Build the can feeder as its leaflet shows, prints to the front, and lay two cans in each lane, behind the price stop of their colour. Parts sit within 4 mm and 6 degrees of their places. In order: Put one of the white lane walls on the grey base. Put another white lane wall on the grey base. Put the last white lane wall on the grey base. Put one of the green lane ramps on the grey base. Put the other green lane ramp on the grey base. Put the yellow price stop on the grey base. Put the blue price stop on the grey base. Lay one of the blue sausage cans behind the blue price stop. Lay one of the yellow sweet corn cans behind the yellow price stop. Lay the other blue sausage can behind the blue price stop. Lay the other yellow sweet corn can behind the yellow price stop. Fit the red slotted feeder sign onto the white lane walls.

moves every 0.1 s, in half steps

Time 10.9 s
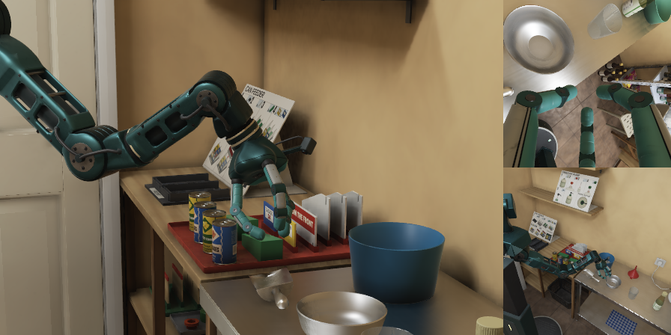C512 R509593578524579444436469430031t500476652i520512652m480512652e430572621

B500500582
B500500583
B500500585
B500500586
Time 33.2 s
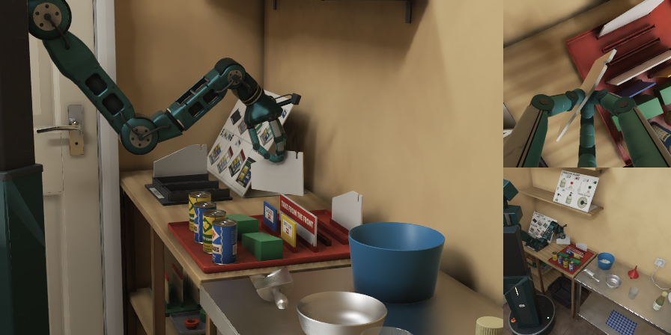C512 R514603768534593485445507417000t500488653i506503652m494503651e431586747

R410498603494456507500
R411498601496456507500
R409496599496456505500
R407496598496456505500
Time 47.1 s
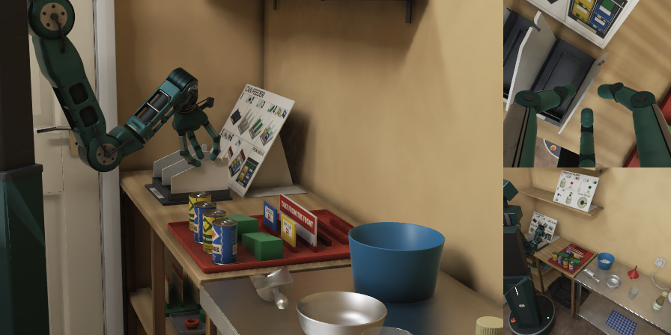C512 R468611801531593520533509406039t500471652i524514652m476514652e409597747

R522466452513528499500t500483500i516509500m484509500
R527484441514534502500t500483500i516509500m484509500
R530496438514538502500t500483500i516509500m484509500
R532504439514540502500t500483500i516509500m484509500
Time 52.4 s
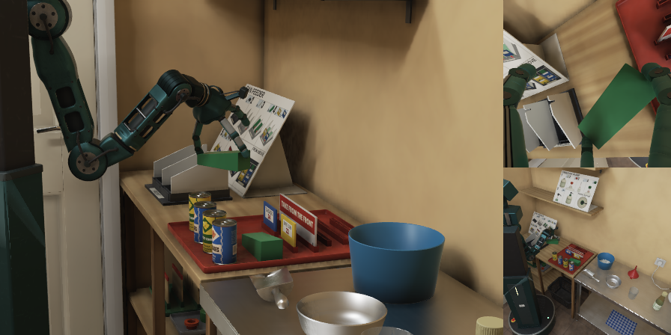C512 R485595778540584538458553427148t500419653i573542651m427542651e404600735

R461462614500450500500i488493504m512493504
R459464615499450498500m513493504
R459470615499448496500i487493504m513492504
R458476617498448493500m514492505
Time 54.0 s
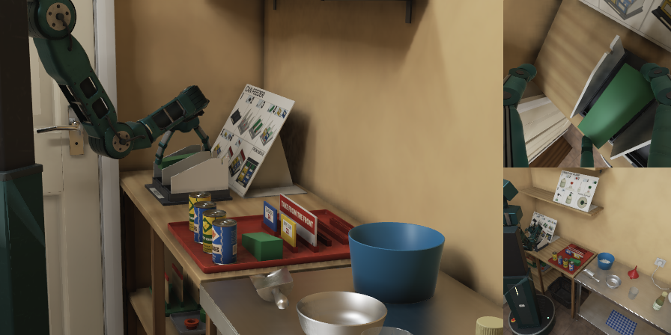C512 R448615846488585551533551421148t500419653i573542651m427542652e414592760

R500538500m521488505
R501516498i480488506m522487505
R501502498
Ri479488505
Ri478487505m523487504
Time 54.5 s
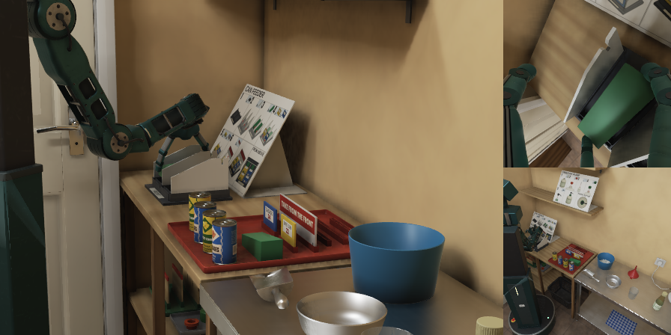C512 R448619846488585551533552421148t500419653i573542652m428542652e413593759

hold
R500502500i477487505m524486505
R502514499502500501500m525486505
R504526495505500504500
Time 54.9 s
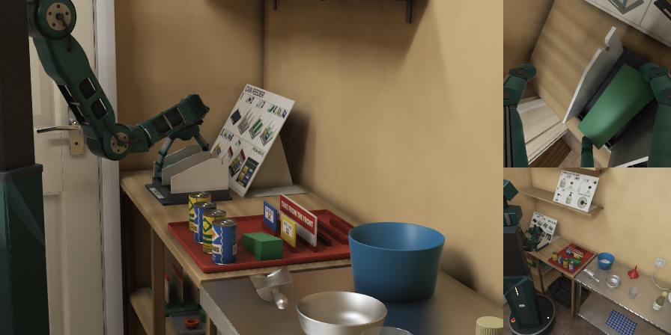C512 R448620846488585551532552421148t500419653i572541651m427542651e413593759

R504530495i477487506m526485506
R502524499t500497500i479488507m524486508
R500514500t500492497i485491506m518489506
Ri486492505m517490506
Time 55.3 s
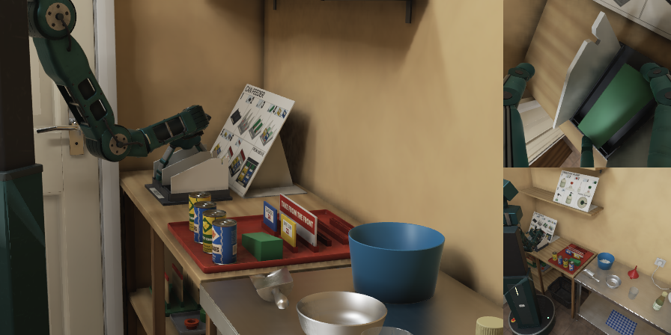C512 R449625845487584553532554422148t500415652i573542652m427542652e412593758

Ri486492505m516491505
Ri487492505m515491505
Ri487493504m514492504
Ri488493504m513492504
Ri489494504m512493504
Ri490494504m511493504
Ri491495503m510494503
hold
Ri492495503m509495503
Ri493496503m508496503
Rm507496502
Ri494496502m506497502
Ri494497502m505497502
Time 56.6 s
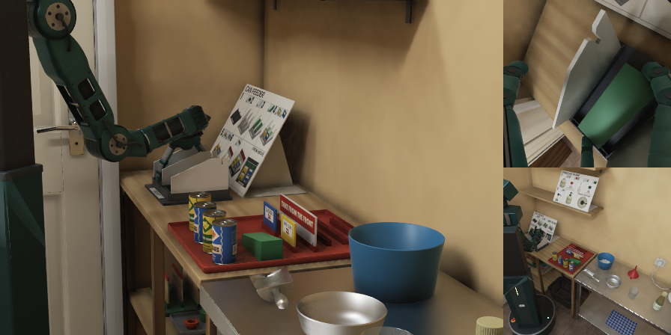C512 R449625845487584553532554422148t500411650i574543651m427542651e412593758

Ri495497502m504497502
Ri496498502m504498502
Ri497498502m503498502
Ri498499501m503498501
Rm502499501
Ri498499501m502499500
Ri499499500m501499500
hold
Ri499500500m501500500
Ri501500500m499500500
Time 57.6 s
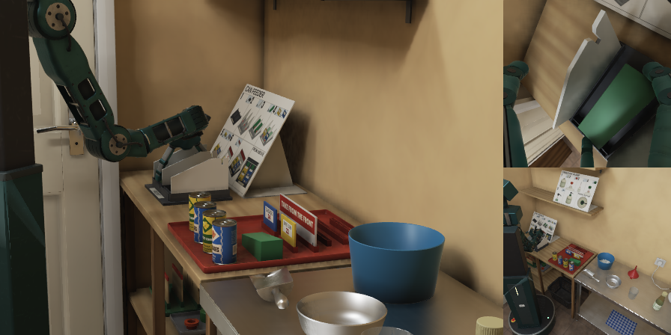C512 R449625845487584553532554422148t500411650i575543651m426543651e412593758

hold
Ri501501500m499501500
Ri502501499m499501499
Rm498501499
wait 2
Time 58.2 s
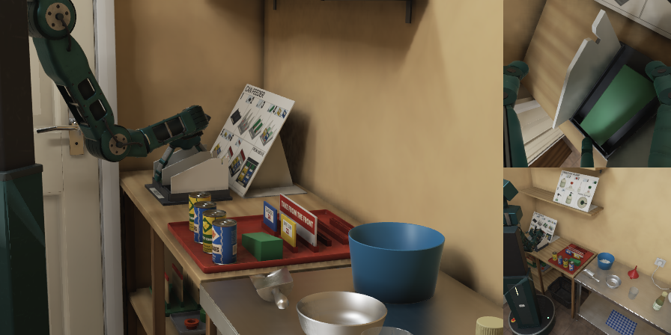C512 R449625845487584553532554422148t500411650i577545650m423544650e412593758

R500474500
R500446500
R500430500
R505426497t500498499i501501499m499501499
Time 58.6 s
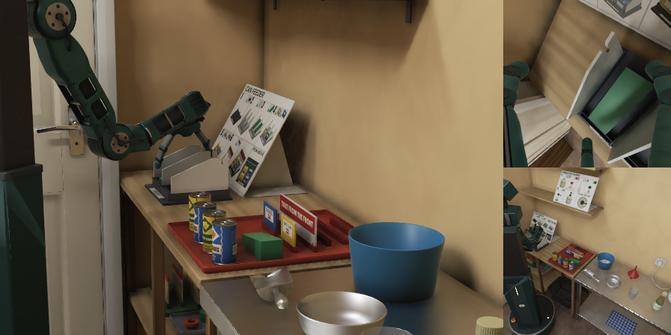C512 R449614845487584553532554422148t500411650i577545650m423545650e413593759

R526428482503504503500t500497498i503502498m497502498
R552436463507510506500
R572456437509516507500
R584474416506522508500
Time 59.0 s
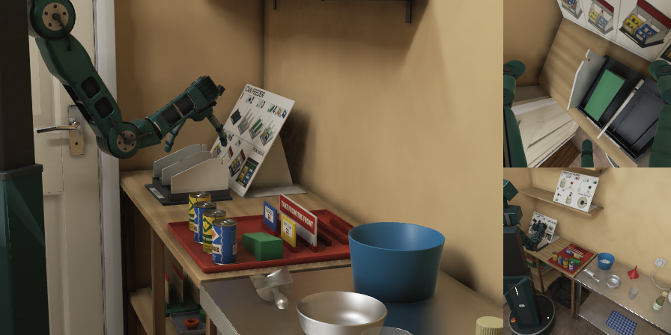C512 R461602835489581558523558422148t500408648i580546648m420546648e419591756

R586488404504528507500
R580494402502532507500
R577500399499532504500
R575504399498532499500
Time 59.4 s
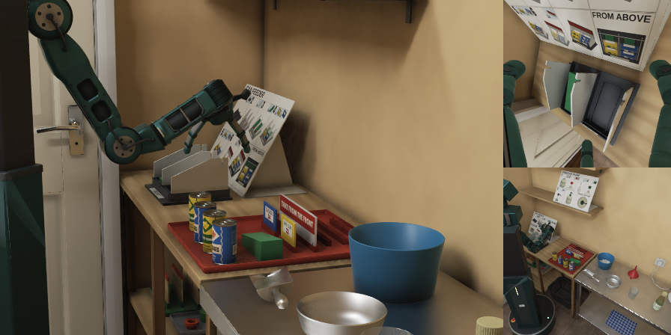C512 R478601813500580560502560420148t500408648i580546648m420546648e421592747

R573508398495532496500
R573512396493532496500
R572514396493532494500
R570516395494532492500
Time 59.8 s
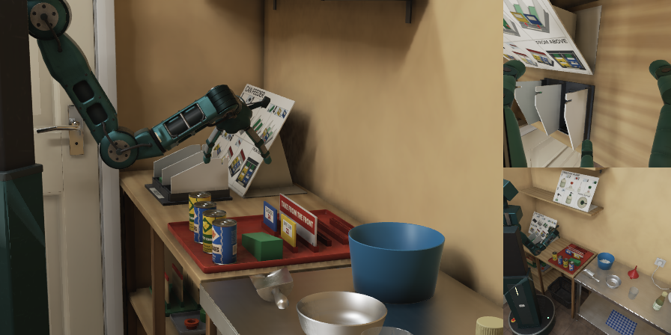C512 R494604791516582555485558420148t500408648i580546648m420546648e422593738

R566514394492534491500
R562512393492536491500
R557512389490536493500
R553510386490536493500
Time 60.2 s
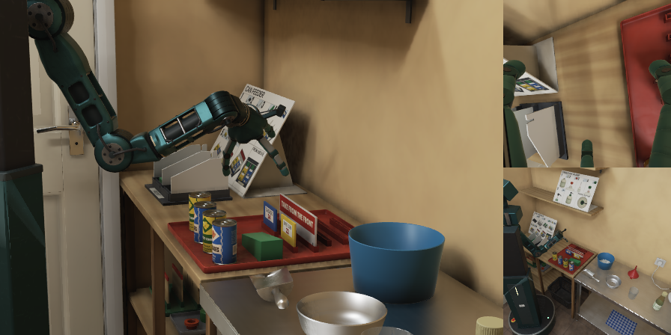C512 R507606767534583544467554423148t500408648i580546648m420546648e421593732

R548508383491536493500
R541506381493536494500
R528506379493538496500
R519508376495538496500
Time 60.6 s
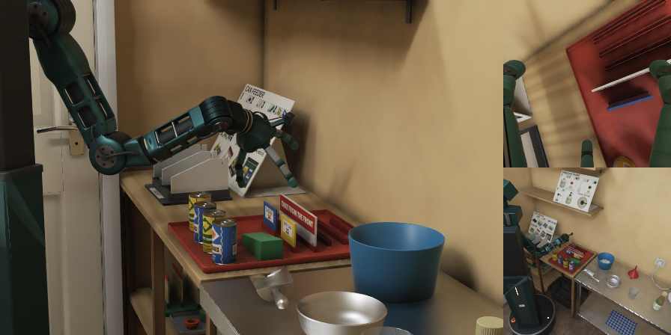C512 R515608743545584531451552430148t500408648i580546648m420546648e420594725

R511512376498538499500
R503516374500540500500
R497518374502540501500
R491520379502540501500
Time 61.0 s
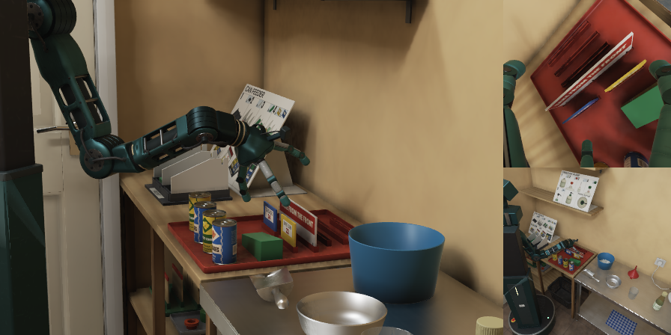C512 R515611712553583516431553450148t500408648i580546648m420546648e416595720

R487524392503538503500
R488528411503532503500
R493532444501520504500
R498532472499512504500
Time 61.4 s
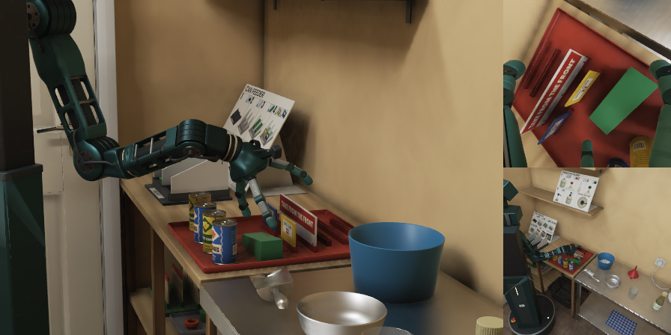C512 R513618696553585507422552466148t500408648i580546648m420546648e413595717

R501520490
hold
R499500502
hold
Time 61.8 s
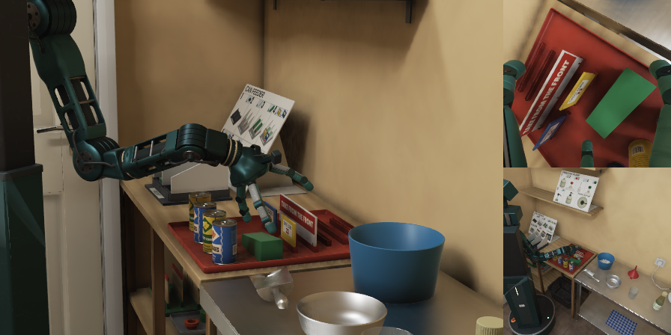C512 R513619695553585506421551466148t500408648i580546648m420546648e413595717

hold
R500500500
R500510500
R500528500
R500538500
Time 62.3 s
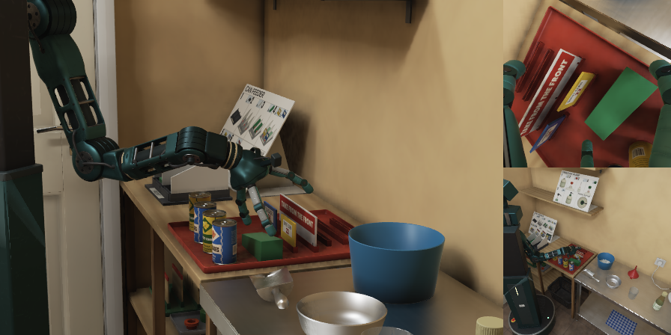C512 R513622695553585506421551466148t500408648i580546648m420546648e412596717

R500538500
R499528502
R498514501
hold
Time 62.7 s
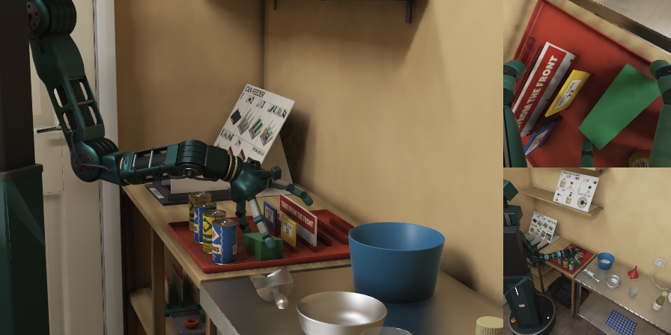C512 R513628695553585506421551466148t500408648i580546648m420546648e411596718

R500500500
hold
Rt500507505i495497504m506497504
Rt500507504i490494504m510494504
Rt500506503i494497503m505497503
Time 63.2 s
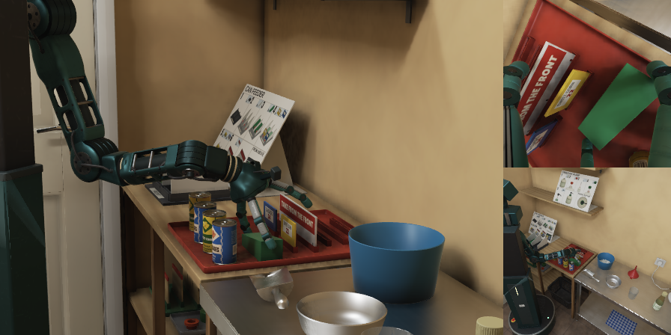C512 R513628695553585506421551466148t500413651i576544650m425544651e411596718

Rt500503501i499500500m503498502
Rt500501500i502501499m498501499
Rt500501500i502501499m498501499
Rt500503500
Rt500507502i490494504m512493504
Rt500521505i471483508m531482508
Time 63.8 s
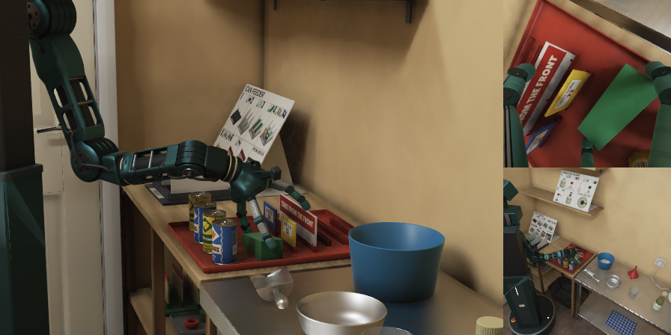C512 R513628695553585506421551466148t500419653i575543651m425543651e411596718

Rt500535505i453473506m549472505
Rt500527503i456475505m545474505
Rt500509501i464479506m538478506
R500486500t500470495i497498501m502499501
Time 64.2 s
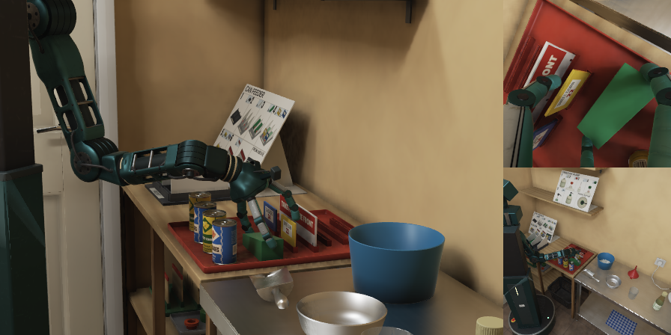C512 R513628695553585506421551466127t500451658i572542652m428542652e411596718

R500464500m503498500
R499440510501496498500
R492424529499488496500i495497502m506496502
R482424557497476495500t500498499i494496502m507496502
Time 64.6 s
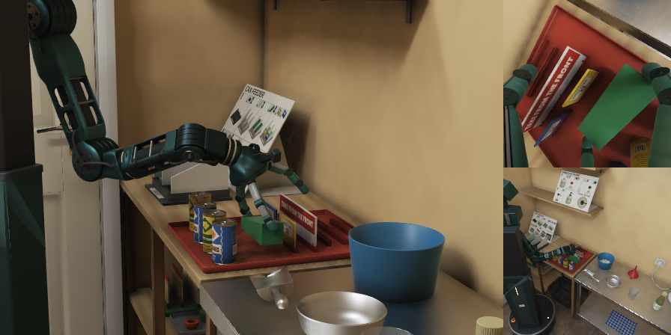C512 R513617698554584508423553463148t500420653i574542651m426543651e412596717

R473438588497466497500m508496502
R467450607495460496500i493496503m509495503
R464458612495456496500i492495503
R463462614495454496500i491495503m510494504
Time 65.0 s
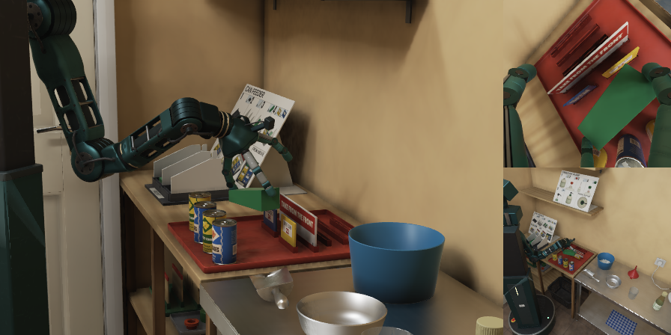C512 R506605719553583519438553442148t500419653i574542651m426542650e411597721

R461468614496454499500
R461470616496454499500i490494504m511494504
R461474616496454499500i490494504m512493505
R460476618498454499500i489494504m513493505
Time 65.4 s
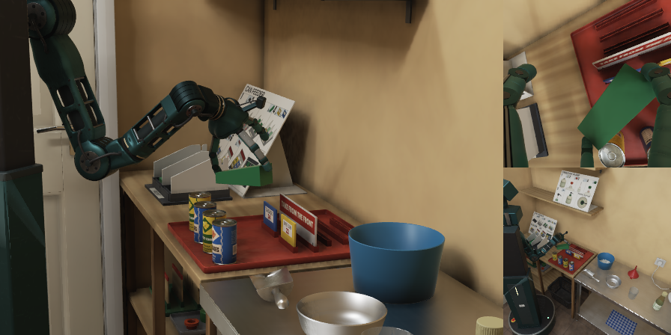C512 R498598744545583532462551423148t500419653i573542651m426542651e412597726

R460478618498454499500m513492505
R460478618498454499500i488493504m514492504
R460478618498454499500m514492504
R458478617498454501500i487492505m515491505
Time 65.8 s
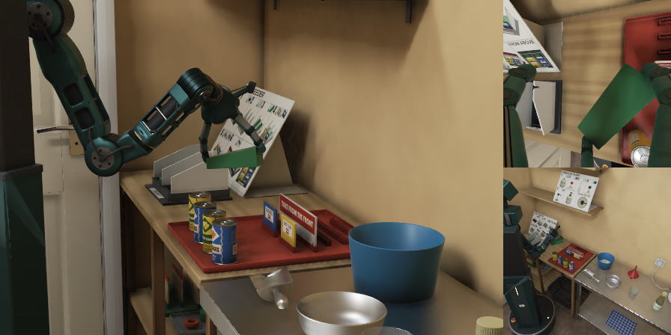C512 R489594770533584543490549413148t500419653i573542651m427542651e417595732

R456480616498456501500i486492505
R454480616498456501500m516491505
R452482615498456501500i485491505m517490505
R447490614497458503500
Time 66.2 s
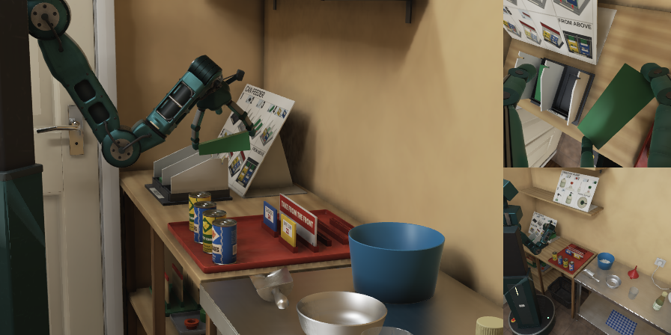C512 R479590795517586549518546413148t500419652i573542651m427542651e423592741

R441502610498462506500i484491505m518490505
R434520600501468511500m519489505
R428540585503476518500i483490505
R432560564503486520500m520489505
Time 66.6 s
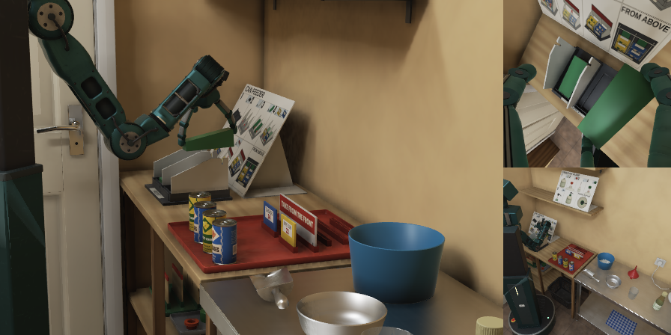C512 R467593815501586550534547419148t500419652i573542651m427542651e423591751

R445572538501494517500i482490505m520488505
R466578517501498513500i481489505m521488505
R486578504
R498570499i480489505m522487505
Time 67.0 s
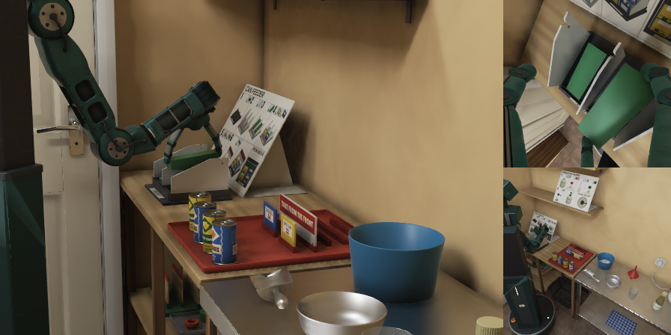C512 R457608822489585551532551421148t500419652i572542651m427542651e415594750

R501558498
R501538498i480488505m523487505
Ri479488506
R500502500m524486505
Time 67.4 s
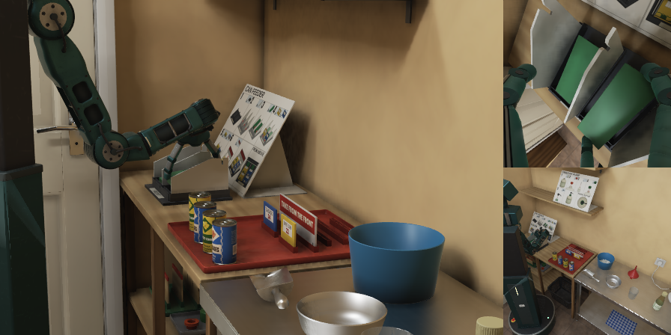C512 R457619822488585551532552421148t500419653i572542651m428542652e413595748

Ri478487506
Rm525486505
Ri477487506
R501506498i476486506m525485505
R501520496503498497500
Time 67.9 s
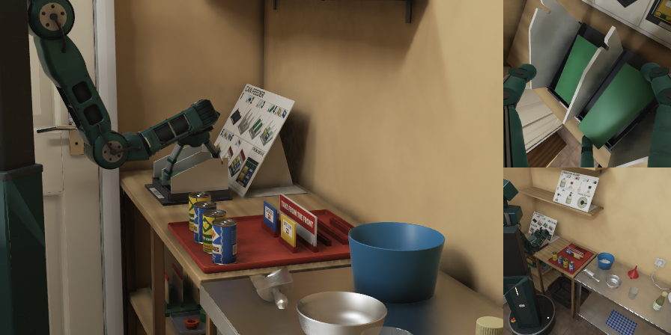C512 R457620822489585551533552421148t500419652i573542651m428542652e412596748

R501530496i475486506m526485505
R501530496502500499500i474485506
R501520498t500494499i480488507m521488506
Rt500492497i483490506m518490505
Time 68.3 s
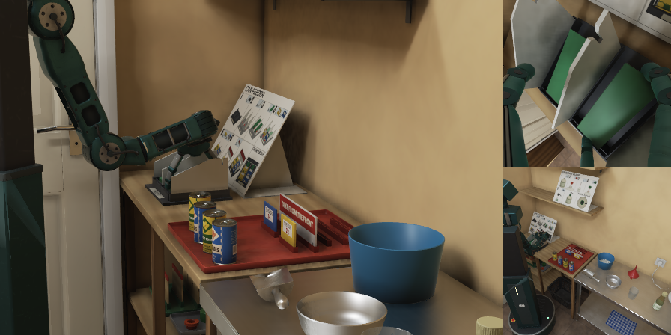C512 R457625822490584553533553422148t500416652i573542652m427542652e411596747

Ri484491506m517490505
Ri485491505m516491505
Ri486492505
Rt500499500m514492505
Ri487493505
Ri488493504m513493504
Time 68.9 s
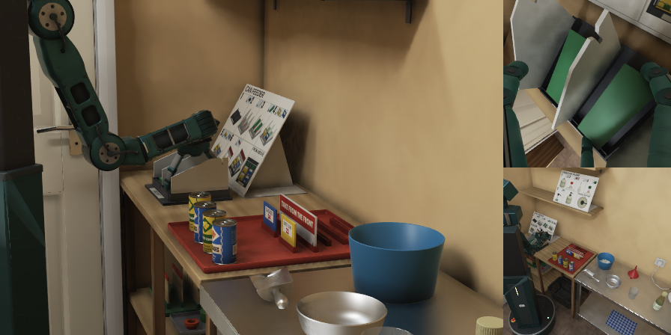C512 R457625822490584553533553422148t500411650i573542652m427542652e411596747

Ri489494504m512493504
Ri490494503
Ri491495503m511494504
Ri492495503m510494504
Ri493496503m509495504
Rm508495503
Ri494497502
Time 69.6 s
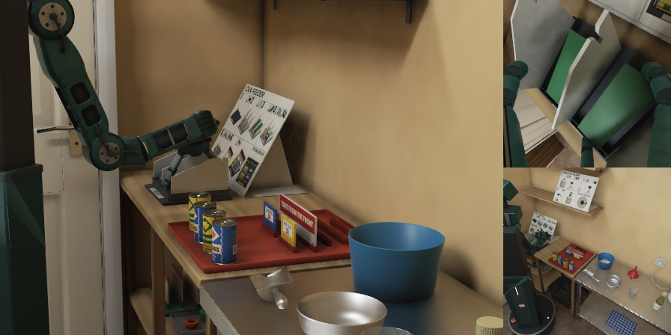C512 R457625822490584553533553422148t500410650i574543652m427542652e411596747

Ri495497502m507496502
Rm506497502
Ri496498502m505497502
Rm504498501
Ri497498501
Ri497498501m503498501
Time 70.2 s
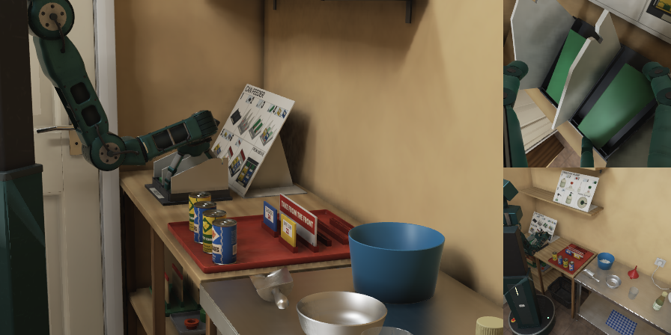C512 R457625822490584553533553422148t500410650i575543651m426543651e411596747

Ri498499501m502499501
Ri498499501
Ri499499501m501499501
Ri499499500m501500500
Ri499500500
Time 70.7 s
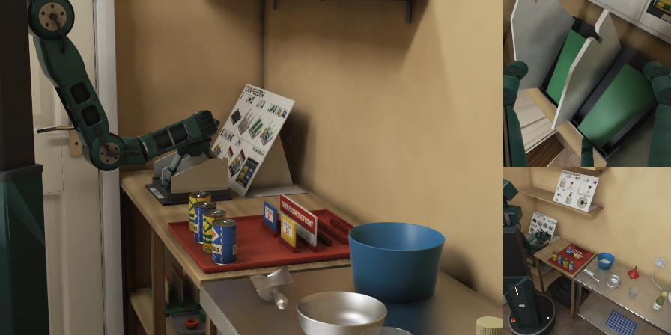C512 R457625822490584553533553422148t500410650i575543651m425543651e411596747

Rm499500500
Ri501500500
hold
Ri502501499m499501499
hold
Rm498501499
hold
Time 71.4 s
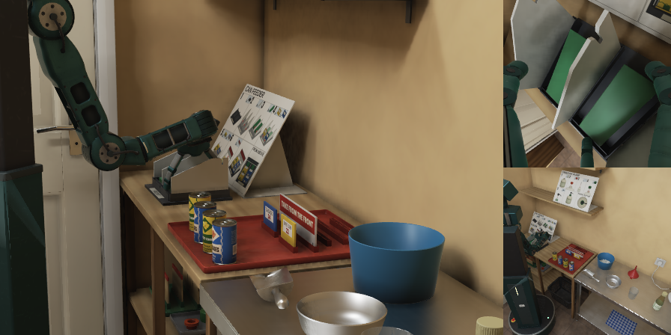C512 R457625822490584553533553422148t500410650i577544650m423544650e411596747

R500496500
R500486500e500484500
R500470500e500466500
R500456500e500456500
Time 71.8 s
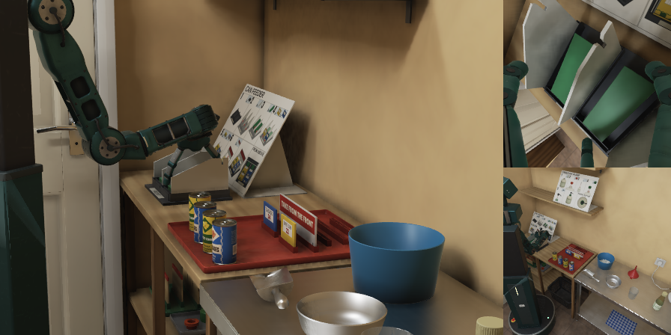C512 R457621822490584553533553422148t500410650i577544650m422545650e411593747

R498446499e502456501
R498448499e502456501
R500452500e502456501
R500458500e502456501
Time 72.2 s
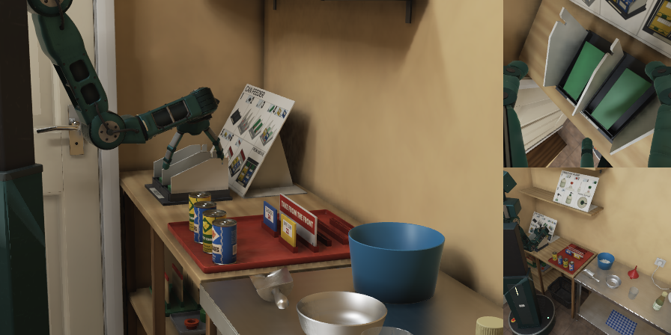C512 R457611822490584552533553422148t500410650i577544650m422545650e411583747

R500458500e502456501
R500458500e502456501
R500462500e500458500
R500474500e500462500
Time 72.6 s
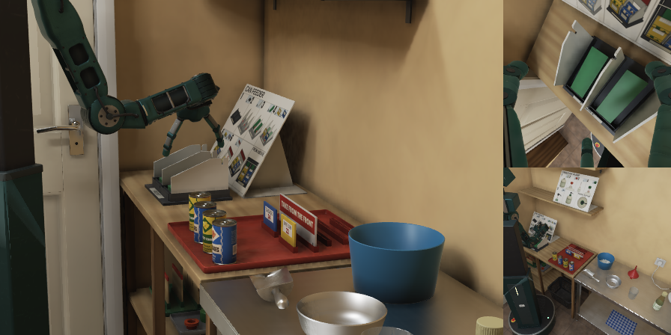C512 R457601822490584553534553422148t500410650i577544650m422545650e411574747

hold
R500498500
hold
hold
R502498499t500503501m501499500
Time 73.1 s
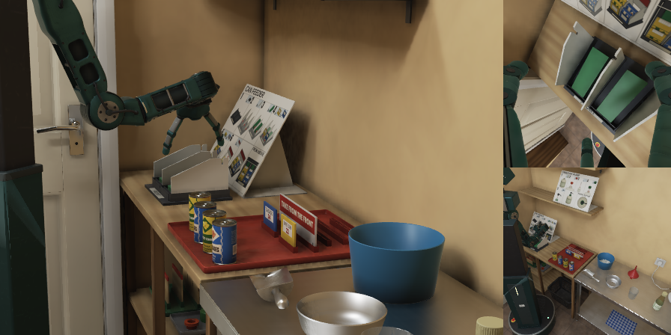C512 R457601822490584553533553422148t500410650i577544650m422545650e411572747

R514498481497498495500t500509503i495497503m506497503
R529500463493496490500t500513503i491495503m510494503
R543500446489496487500i491495502
R550500435488496484500i491495500m509495500
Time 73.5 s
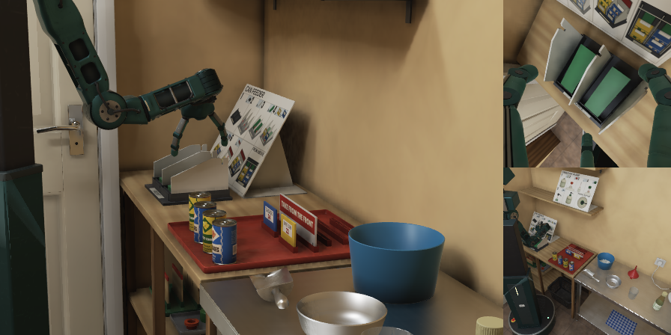C512 R462601814494587549538547420141t500423653i569540653m431540653e413571746

R549504431488494484500i490494500m510494500
R549508431486494483500t500505500i490494500m510494500
R547510432486496483500t500508499i489494500m511494500
R547512432485496485500t500508499i490494500m510494500
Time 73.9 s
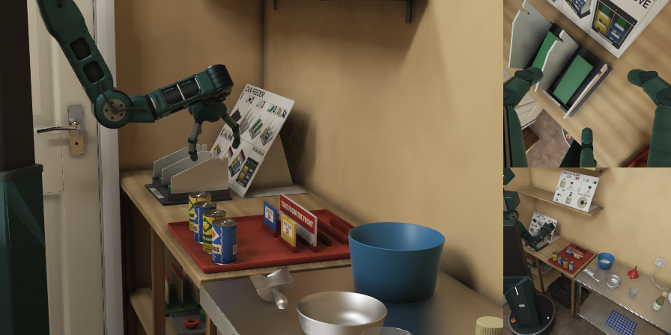C512 R473602799503591540546534418118t500429653i557533652m443533652e417570743

R545514430485496485500t500508500i490494500m510494500
R545514430484496485500t500508500i489494500m511494500
R543514429484496485500t500508500i490494500m510494500
R543514429485496485500t500509500i490494500m510494500
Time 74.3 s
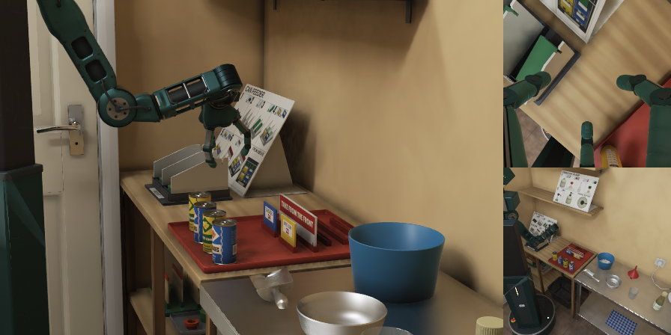C512 R483606784512594530552520417091t500440652i544525652m456525652e421568740

R543512429485496487500t500509500i490494500m510494500
R541512429483496487500t500509500i490494500m510494500
R539512428483494487500t500510500i490494500m510494500
R542510427485494485500t500512500i490494500m511494500
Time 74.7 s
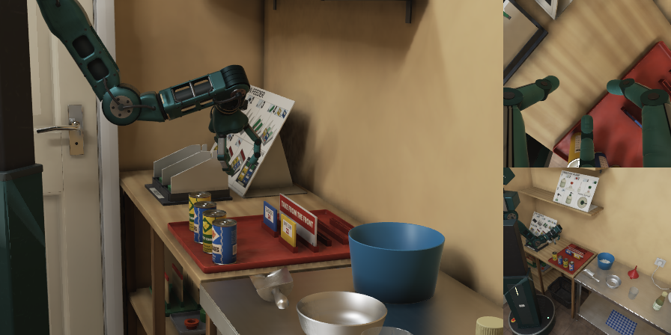C512 R492608768521596520556505417065t500451652i532518653m468518653e425567736

R540510426485496487500t500512500i490494500m510494500
R538510426485496487500t500512500i495497500m505497500
R538508426483494487500t500512500i495497500m505497500
R536508425482494489500t500512500
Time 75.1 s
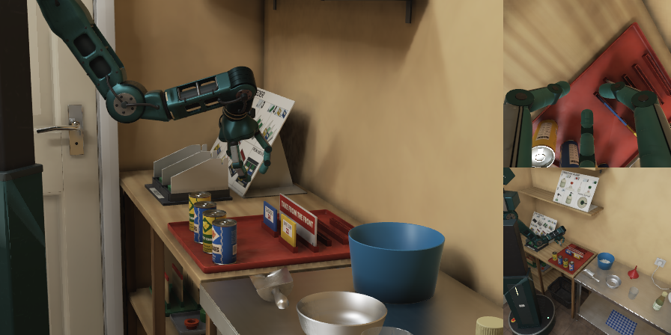C512 R500611751529595511559491420041t500467653i523513653m477513653e429565732

R536506425482494489500t500503499i494496498m506496498
R535504423484494491500t500513495i481489491m519489491
R533504422484492491500t500504500i500500501m499500500
R531502421482492491500t500509497i492496496m508495496
